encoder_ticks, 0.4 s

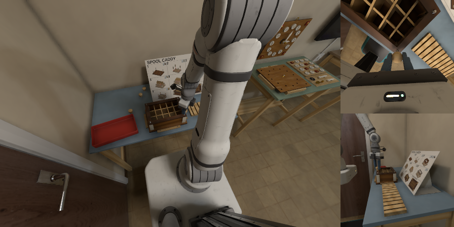R joints 11 13 139 0 28 -57, 389 -65 138, 0 0 -100, 72 -70 0, 28. Torso joints 538. Base. Camera -7 132 738, 54 -15 -83, -26 -97 0
2175,2196,3627,2044,2369,1402,28,538,0,0,2048

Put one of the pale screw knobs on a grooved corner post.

2175,2202,3631,2044,2359,1403,0,538,0,0,2048
